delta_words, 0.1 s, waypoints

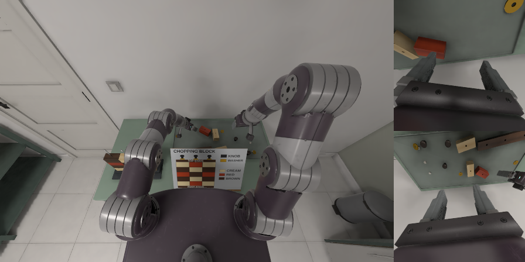R 224 589 452, -4 93 36, -99 0 -11, 57. L -52 833 635, 29 85 44, -84 0 55, 94. Base. Head 0 54. Camera 944, 0 81 58, 100 0 0

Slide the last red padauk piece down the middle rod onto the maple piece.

R near 1 tipaway 0 L near 1 tipaway 0 open 1 B508432502 E505501
